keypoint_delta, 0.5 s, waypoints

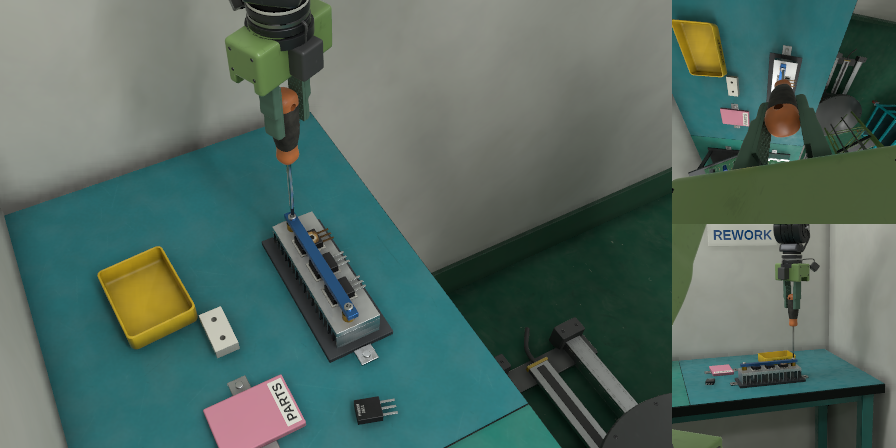R -60 543 609, 0 100 0, 64 0 77, 31. Base. Camera 769, -1 76 65, 100 1 0

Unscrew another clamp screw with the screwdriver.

R498498498512499536487499463 B500500500
